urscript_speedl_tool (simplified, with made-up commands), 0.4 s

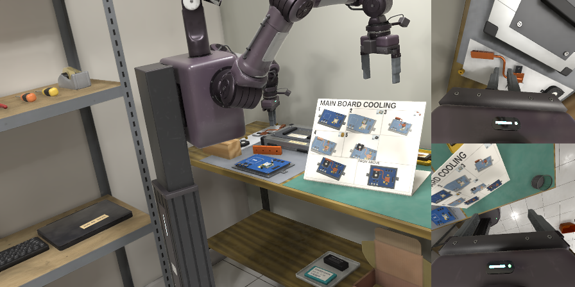R 440 327 1398, 0 100 0, 41 0 -91, 110. L 176 660 2213, -2 100 1, -46 0 -89, 17. Base. Camera 717, -5 31 95, 99 15 0

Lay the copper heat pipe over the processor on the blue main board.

right: speedl(in_tool([0.000, 0.000, 0.000, 0.00, 0.00, 0.00]), a=5)
right: rq_move(0)
left: speedl(in_tool([0.001, 0.001, 0.012, 0.00, 0.00, 0.00]), a=5)
left: rq_move(215)
set_base([0.000, 0.000, 0.000])
